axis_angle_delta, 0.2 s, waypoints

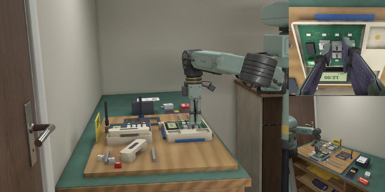R 528 -16 69, 0 0 -100, 0 100 0, 20. Base. Camera 745 1412 436, -1 -98 -18, -100 2 -5

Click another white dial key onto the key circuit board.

position: 0.0 0.0 0.0; gripper: 2.4
base: 0.0 0.0 0.0
